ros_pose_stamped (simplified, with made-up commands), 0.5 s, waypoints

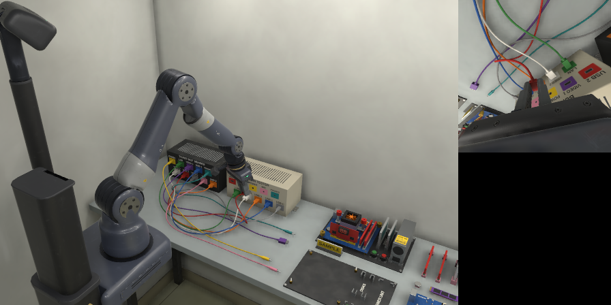R 537 -144 905, 23 -12 -97, 44 90 -1, 15. Base. Camera -652 -841 1825, 74 47 -48, 54 -84 -1
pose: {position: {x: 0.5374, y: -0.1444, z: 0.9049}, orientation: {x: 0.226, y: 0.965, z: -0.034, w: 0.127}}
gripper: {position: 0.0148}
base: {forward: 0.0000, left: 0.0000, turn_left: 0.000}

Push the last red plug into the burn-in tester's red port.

pose: {position: {x: 0.5578, y: -0.0597, z: 0.9016}, orientation: {x: 0.040, y: 0.991, z: -0.008, w: 0.127}}
gripper: {position: 0.0000}
base: {forward: -0.0001, left: 0.0000, turn_left: 0.000}
